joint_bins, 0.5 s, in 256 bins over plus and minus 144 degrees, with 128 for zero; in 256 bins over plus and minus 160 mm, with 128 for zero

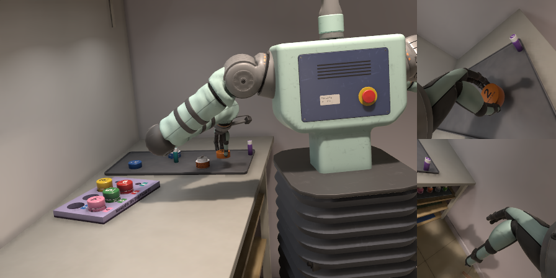R joints 52 51 -48 143 88 -135 132, 378 -137 163, 0 0 -100, 100 0 0, 81, tips 13 -10 103, 18 89 104, 3 90 105. L joints 15 56 -26 131 53 -104 98, 409 280 59, 0 0 -100, -97 -26 0, 42, tips 13 -13 104, 20 -67 105, 5 -67 105. Torso joints 255. Base. Camera -1258 406 544, 97 -5 -25, -7 -99 -8

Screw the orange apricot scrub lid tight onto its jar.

128 128 128 128 128 128 128 255 128 128 128 128 128 128 128 128 128 131 123 135 122 142 98 159 84 129 119 122 128 133 126 128 133 126 129 128 128 128
